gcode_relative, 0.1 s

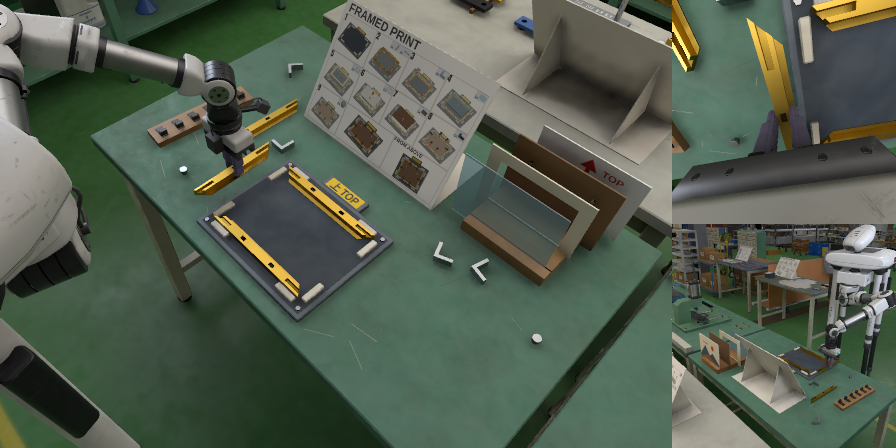R 683 70 63, 0 -1 -100, -25 -97 1, 17. Base. Camera 91 -531 931, 52 30 -80, 51 -86 1

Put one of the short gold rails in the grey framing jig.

G91 G1 X-3.8 Y-18.3 Z8.0 A0.0 B0.0 C0.0 S0.1
